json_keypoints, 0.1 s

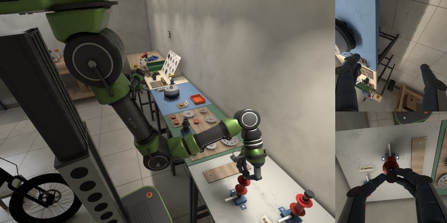R 478 -416 1028, 1 2 -100, 17 99 2, 18, tips 0 -19 145, 12 16 146, -12 16 146. L 377 610 954, 33 34 -88, -94 6 -33, 126, tips 0 75 145, 12 -74 147, -12 -74 147. Camera 61 -650 1620, 33 76 -56, 89 -44 -8
{"right": {"points": [476.9, -418.7, 1148.1, 474.5, -434.5, 1027.6, 480.9, -397.4, 1028.5], "thumb": [0.0, -18.8, 144.7], "index": [11.5, 15.7, 146.2], "middle": [-11.5, 16.2, 146.4]}, "left": {"points": [336.6, 568.6, 1059.9, 307.8, 614.3, 930.2, 445.3, 605.4, 978.8], "thumb": [0.0, 75.2, 145.4], "index": [11.5, -74.1, 146.5], "middle": [-11.5, -74.1, 146.5]}}

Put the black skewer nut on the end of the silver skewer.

{"right": {"points": [477.1, -418.7, 1146.6, 474.2, -436.6, 1026.1, 481.4, -395.0, 1027.2], "thumb": [0.0, -21.8, 144.7], "index": [11.5, 18.7, 146.2], "middle": [-11.5, 19.2, 146.4]}, "left": {"points": [336.7, 568.4, 1060.0, 308.0, 614.1, 930.3, 445.4, 605.1, 978.9]}}
